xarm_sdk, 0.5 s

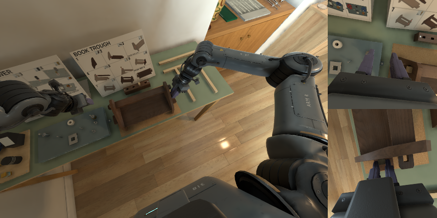R 484 -199 110, -5 44 -89, 100 -3 -7, 17. L 573 253 195, 42 -1 -91, -3 -100 0, 40. Base. Camera 211 -22 703, 33 -14 -93, -39 -92 0
right.set_servo_cartesian([483.7, -198.5, 110.2, -175.7, -26.2, 86.5])
right.set_gripper_position(152)
left.set_servo_cartesian([573.4, 252.9, 194.5, -179.8, -25.1, -1.6])
left.set_gripper_position(365)
base.move(0.0, 0.0, 0.0)

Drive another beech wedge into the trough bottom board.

right.set_servo_cartesian([486.3, -198.7, 105.7, -176.7, -25.9, 87.2])
right.set_gripper_position(3)
left.set_servo_cartesian([573.3, 253.1, 194.5, -179.9, -25.1, -1.5])
base.move(-0.1, 0.0, 0.0)
